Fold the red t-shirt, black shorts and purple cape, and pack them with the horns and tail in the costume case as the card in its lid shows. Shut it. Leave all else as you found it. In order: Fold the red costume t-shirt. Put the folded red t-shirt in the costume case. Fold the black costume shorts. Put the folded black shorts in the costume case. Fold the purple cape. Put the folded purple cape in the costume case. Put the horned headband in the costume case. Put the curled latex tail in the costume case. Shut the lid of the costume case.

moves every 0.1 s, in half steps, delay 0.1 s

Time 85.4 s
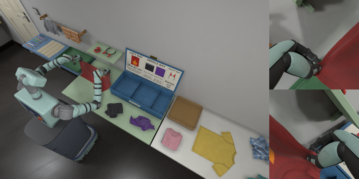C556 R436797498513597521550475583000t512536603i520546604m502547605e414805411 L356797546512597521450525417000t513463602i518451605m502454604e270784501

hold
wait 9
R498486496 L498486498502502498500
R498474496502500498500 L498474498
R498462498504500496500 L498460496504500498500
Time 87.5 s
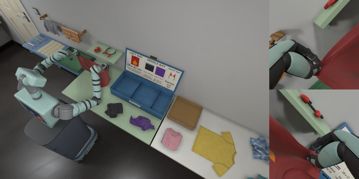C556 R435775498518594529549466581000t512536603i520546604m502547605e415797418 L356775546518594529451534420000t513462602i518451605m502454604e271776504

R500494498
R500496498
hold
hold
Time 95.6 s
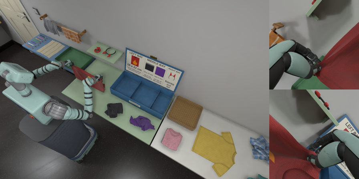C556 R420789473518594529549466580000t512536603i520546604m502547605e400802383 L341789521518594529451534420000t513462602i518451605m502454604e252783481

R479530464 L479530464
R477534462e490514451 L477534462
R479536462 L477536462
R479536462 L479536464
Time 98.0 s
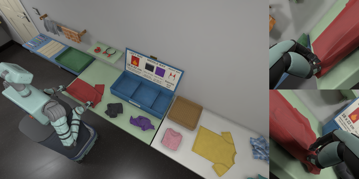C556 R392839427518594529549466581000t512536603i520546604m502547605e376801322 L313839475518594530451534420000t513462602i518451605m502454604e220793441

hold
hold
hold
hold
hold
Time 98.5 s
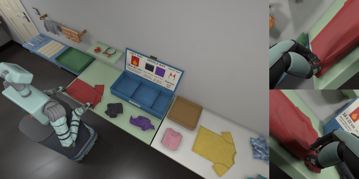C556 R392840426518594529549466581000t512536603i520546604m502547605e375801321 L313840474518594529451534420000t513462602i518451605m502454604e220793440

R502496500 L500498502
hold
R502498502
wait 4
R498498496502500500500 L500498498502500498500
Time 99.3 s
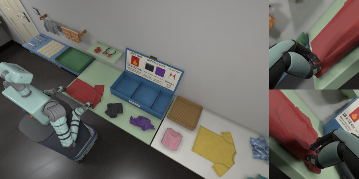C556 R392840426518594529549466581000t512536603i520546604m502547605e375801321 L312840474518594529451534420000t513462602i518451605m502454604e220793440

R496498494506500498500 L498498494504500496500
R497500492508500495500 L495498492508500497500
R495502488508500495500 L493500489510500495500
R493500487510500495500 L493500487508500495500
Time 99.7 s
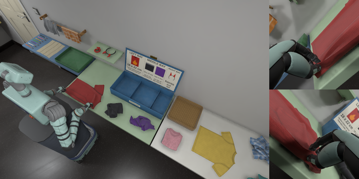C556 R391840425520593532548462579000t512536603i520546604m502547605e373800319 L312840473520593532452538421000t513462602i518451606m502454604e219793438

R493500487510500495500 L493500487508500495500
R493500487510500495500e479490484 L493500487510500495500
R493502489510500495500 L493500487510500495500
R495502490508500495500 L495500490508500495500
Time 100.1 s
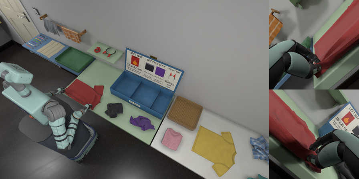C556 R390841423523589539546454576000t512536603i520546604m502547605e368797315 L310841470523589539454546424000t513462602i518451606m502454604e217793434

R496500494 L498500494
R498498498502500498500 L500500498502500498500
R500498500 L500498500
hold
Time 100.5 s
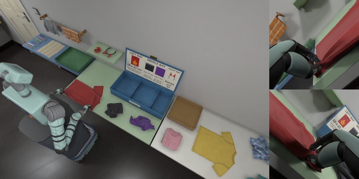C556 R389841421526587543545450574000t512536603i520546604m502547605e364796314 L310841469526586543455550426000t513462602i518451606m502454604e217793432

hold
R504498502 L502498504
R506498506 L504498506
R507498511 L507498511
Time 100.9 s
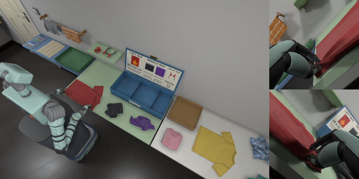C556 R389841422526586543545450574000t512536603i520546604m502547605e364797314 L310841470526586543455550426000t513462602i518451606m502454604e217793432

R509498513 L509498515
R509498515 L509498515
R509498515 L509498515
R509498515 L509498515
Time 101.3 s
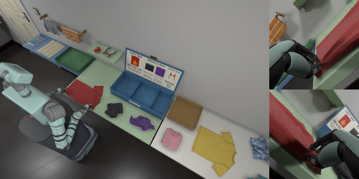C556 R391841424526586543545450574000t512536603i520546604m502547605e366798316 L311841472526586543455550426000t513462602i518451606m502454604e218793433

R509498513 L509498515e509502517
R509498513 L509498513
R509498515 L509498513
R509498513 L509498515
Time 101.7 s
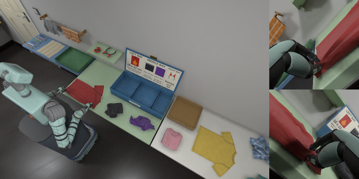C556 R393841428526586543545450574000t512536603i520546604m502547605e368800319 L314841475526586543455550426000t513462602i518451606m502454604e220794437

R509498513 L509498515
R509498515 L509498513
R509498513 L507498513
R507498511 L505498512
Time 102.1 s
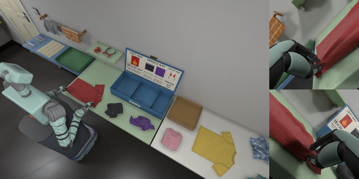C556 R395841431526587543545450574000t512536603i520546604m502547605e370802322 L315841479526586543455550426000t513462602i518451606m502454604e222795438

R505498508 L505498508
hold
R502498500
hold
hold
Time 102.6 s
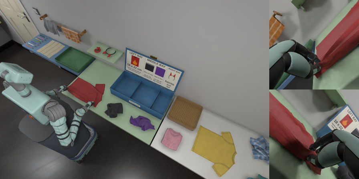C556 R395841432526586543545450574000t512536603i520546604m502547605e371802323 L316841480526586543455550426000t513462602i518451606m502454604e222795439

hold
Rt504525486
R498496498t503519491i497487494m502493497 L498496498t502484492i498517493m501505498
R496496496t501502499i498499499m501501499 L498494496500500502500t500500499i499505497m501498500
R496494494t500494502i498503501m501502501 L496494496t500508502i501500499m501496501
R496494494500498500500t500486502i499510501m500509501 L496494494t501516503i502493500m501490501
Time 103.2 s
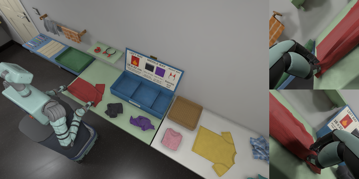C556 R395841431526587543545450574000t512535603i519547605m503548605e371802322 L316841479525587543455550426000t512464602i516451605m503452604e222795439

R496494494t500490502i499506501m500504501 L496494494t500512503i501495501m501494502
R498494496t500489500i499508500m500507500 Lt500512501i500492501m500492501
R500496498t500491500i500508500m500508500 L500496498t500508500i500493500m500493500
Rm500507500 L500496498
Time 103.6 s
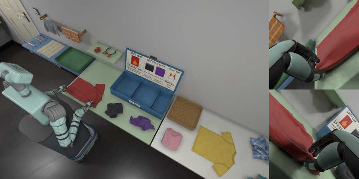C556 R394840430526587543544450574020t512523605i518556605m503555605e371801321 L315840478525587543455550426022t513478605i518444606m504444606e221795438

Rt500496500i500504500
hold
hold
R498482496496502502500i500501500m500501500 L498482496496500502500t500501500i500499500m500499500
R496464494492502505500t500498500i500502500m500502500e523496494 L496466494492500503500t500502500i500498500m500498500
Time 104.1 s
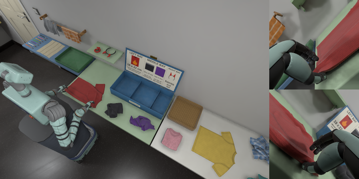C556 R394840430526587543544450574031t512517605i518561605m503561606e371801321 L315840478525587543455550426030t513482605i518439605m503439605e221795438

R498452496489500507500e530498498 L498454496490500505500i500497500m500498500e493490516
R500446500485500509500m500502500e527502508 L500448498485500507500t500502500m500498500e497492520
R503450508483502509500t501498500i500501500e522510524 L504448506485500509500t500502500m500498500e504496520
R507454519483500509500i500502500m500502500 L509454515485500509500t500502500i500499500m500498500e514502525
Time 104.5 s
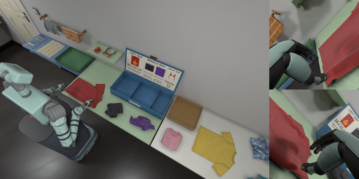C556 R394830429521592534548460578035t512516605i518563605m503563606e377802323 L314830477521592534453540421035t513484605i518437605m503437605e220792442

R510458529483500511500 L514458523483500511500i500499500e526508532
R515460541485500511500t500498500 L520460530483500511500i500499500m500499500e535510539
R520464552485500509500t500499500 L525464538483500509500t500501500i500499500e543510545
R525468562483500509500t500499500 L531470546483500509500i500499500e552510550
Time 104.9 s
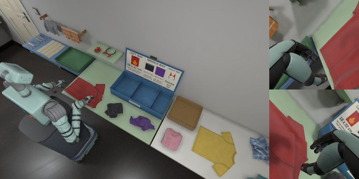C556 R395822435514596524550472582038t513514605i518565605m503565606e379806334 L317822481515596524450528418038t512486605i518436605m503435605e224794447

R529474574483500511500e515520625 L536474555483500511500e560506557
R530480580483500511500e541502621 L538478561485500511500e562500559
R529486570485500507500e557490597 L532484553487500507500e553496548
R522490552492500505500e551484566 L525490538490500505500e537494535
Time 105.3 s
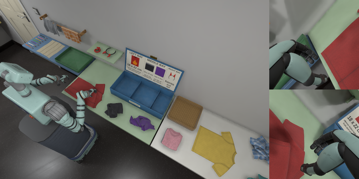C556 R401817450507599511551487585038t513514605i518565605m503565606e385810360 L324817493507599512449514415039t512486605i518435605m503435605e237795460

R510492525e530490532 L513494519
R502494502500500500500 L502494502
hold
hold
